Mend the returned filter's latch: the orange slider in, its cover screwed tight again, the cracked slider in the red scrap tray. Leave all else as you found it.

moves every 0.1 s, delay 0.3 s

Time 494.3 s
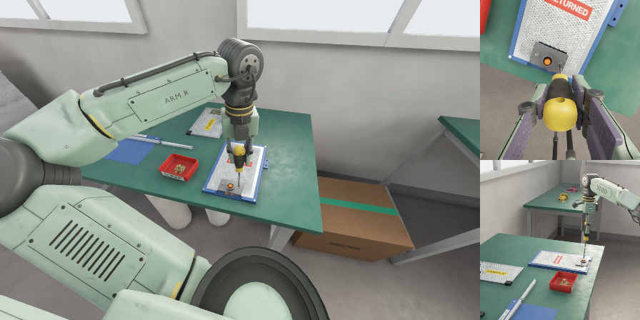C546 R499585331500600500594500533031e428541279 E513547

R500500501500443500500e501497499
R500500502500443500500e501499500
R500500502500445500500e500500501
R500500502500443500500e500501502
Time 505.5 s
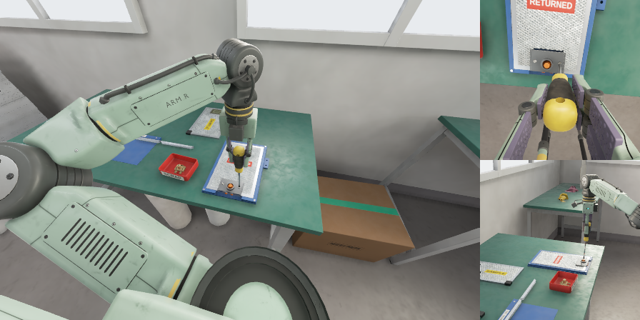C546 R499585331500600500600500502031e427542280 E513547

R502500502500444500500e501499501
R501500501500444500500e500500501
R500500502500444500500e500501502
R500500502500443500500e500502502
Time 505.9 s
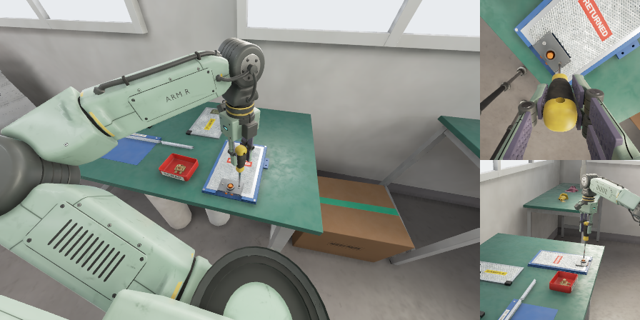C546 R499585332500600500572500570031e428541280 E513547

R499500502500445500500e500500500
R499499502500444500500e500500500
R499499502500444500500e500501501
R499500501500444500500e500498499
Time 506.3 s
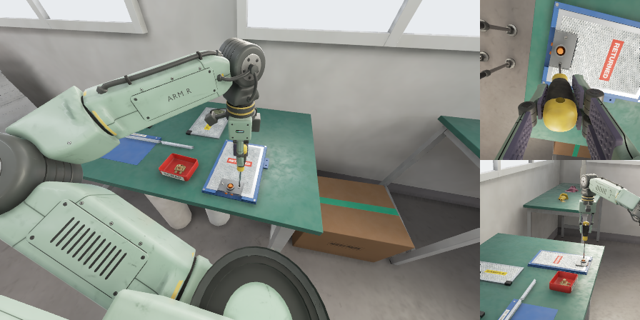C546 R500585332500600500484500599031e428541280 E513547

R498500501500443500500e500499499
R498500501500444500500e499504501
R498500501500443500500e498505501
R498500500500444500500e499499498
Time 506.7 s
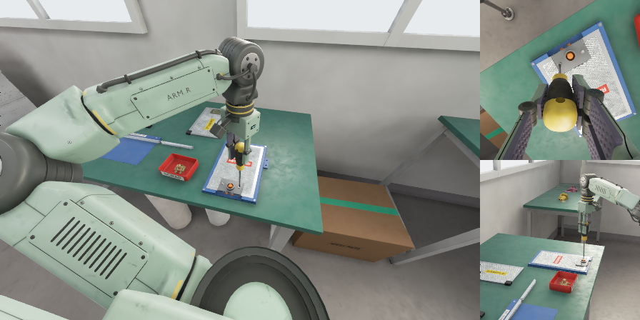C546 R499585333500600500415500553031e428541280 E513547

R498499499500445500500e499498497
R498500498500444500500e499501498
R499500498500443500500e499499497
R499500498500444500500e500497496
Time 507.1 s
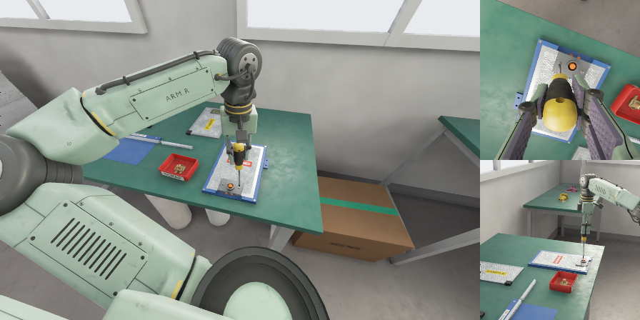C546 R498585333500600500405500470031e428541280 E513547

R499499498500447500500e499502500
R499500499500467500500e498506502
R500500500
hold
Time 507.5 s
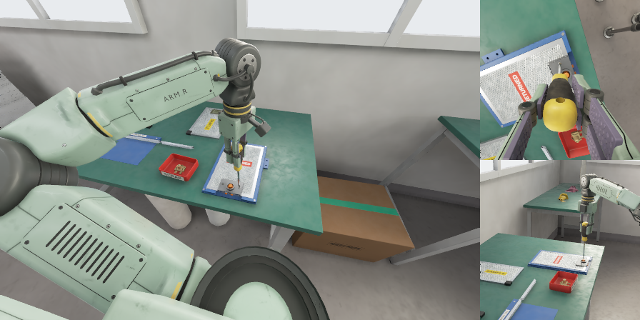C546 R498585332500600500460500408031e427541279 E513547

R500499500500500500500
R500500500
hold
R500501501
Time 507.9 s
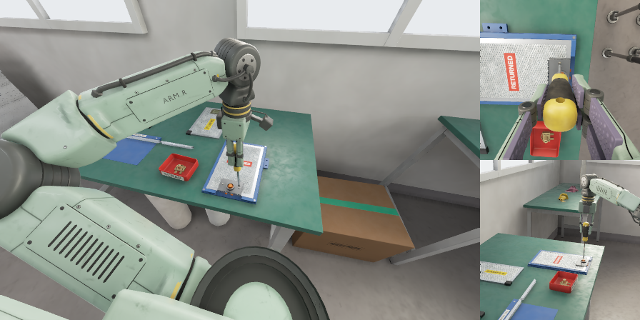C546 R497585332500600500478500403031e427542279 E513547

R500504501
R500506500500504500500
R500504501500523500500
R501503502500545500500e497524515
R502503502500555500500e499514510
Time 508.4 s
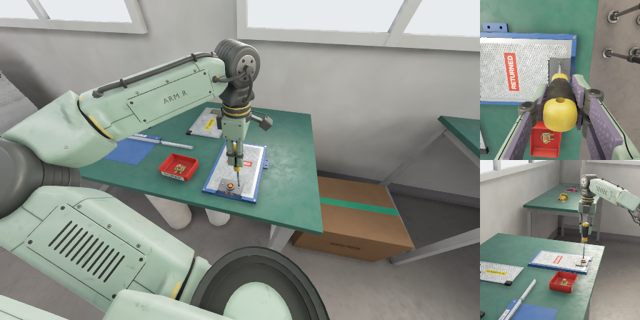C546 R498586333500600500477500403031e427543280 E513547

R502503501500557500500e500503503
R502503501500556499500e500503502
R502503501500557499500e500502501
R502503500499557499500e500503502
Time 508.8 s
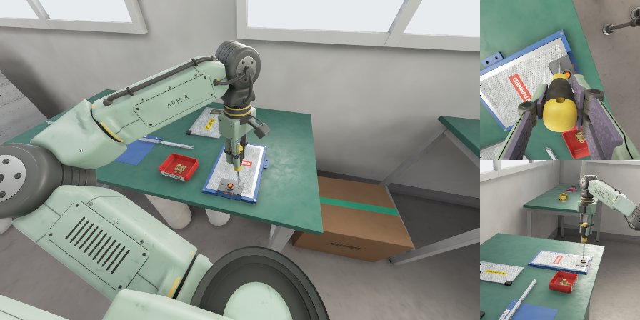C546 R498586333499600500422500437031e426548284 E513547

R503503499500558500500e500506504
R503503499500557500500e500502501
R502503499499556499500e500500500
R501503499499542499500e500498498
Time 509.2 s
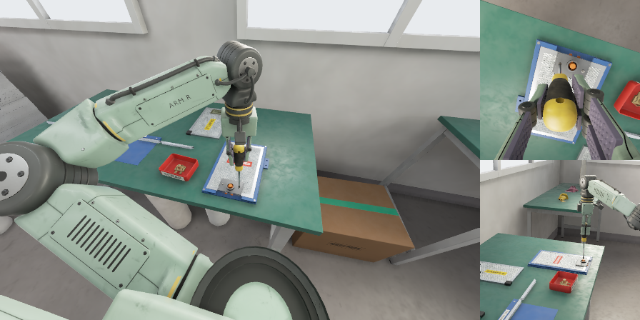C546 R499586333500600500401500517031e427549285 E513547

R501503499499529500500
R500500500500494500500e500502501
hold
hold
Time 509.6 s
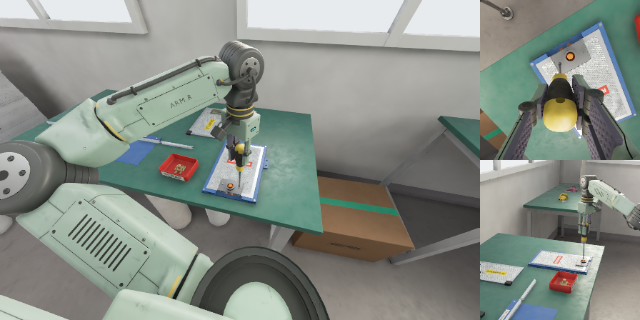C546 R499586333500600500434499575031e427548285 E513547

hold
hold
R500501500500511500500
R500503500500521500500e499503501
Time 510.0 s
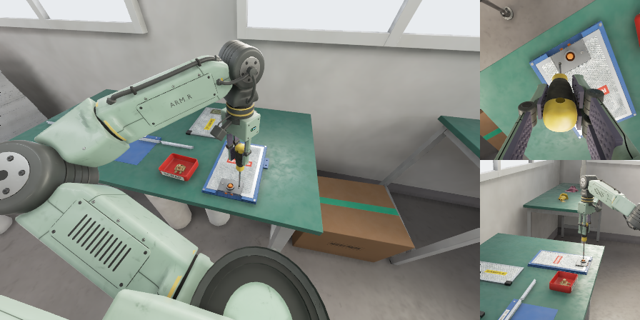C546 R499586333499600500427499569031e427548284 E513547

R500503499500523500500e500495496
R500503499500522500500
R500503499500521500500
R500503500500518500500e499508504
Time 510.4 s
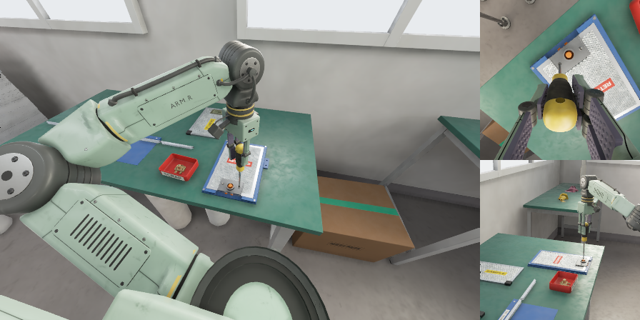C546 R499586333500600501445500583031e427548284 E513547

R500503500500512500500
hold
hold
R501503500500497500500
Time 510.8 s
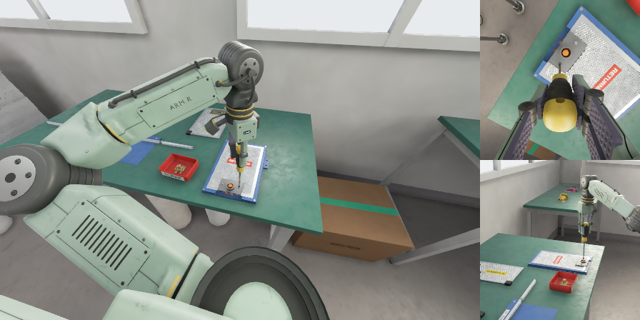C546 R499586333500600501465500594031e426551286 E513547

R500503500500493500500
R500503500500495500500
hold
hold
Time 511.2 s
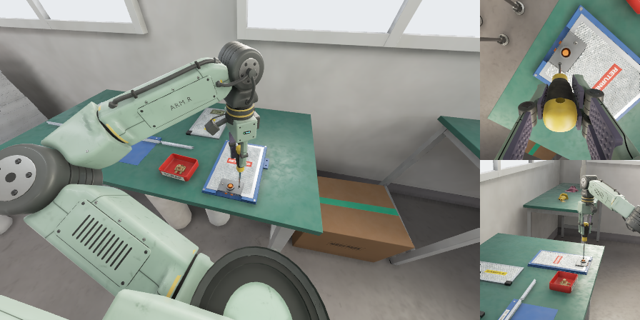C546 R500586333500600501460499592031e427550285 E513547

R500491500
R498481500500496500500
R495482501500480500500e503481490
R493489501500463500500e503475482
